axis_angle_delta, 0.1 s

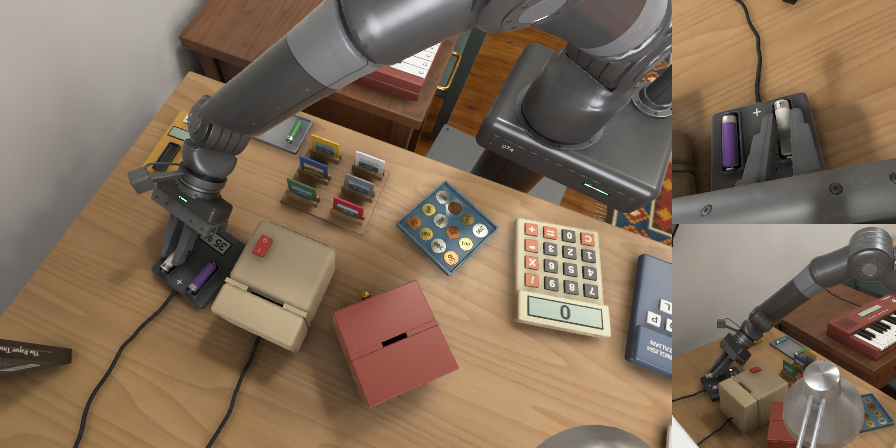R 666 -449 43, 76 -5 -64, -7 -100 0, 14. Camera 703 -129 633, -34 -19 -92, -51 86 1

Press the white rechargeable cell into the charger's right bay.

position: 0.0 0.0 0.5; rotation: 0.28 0.91 -0.30 0.2; gripper: 2.9
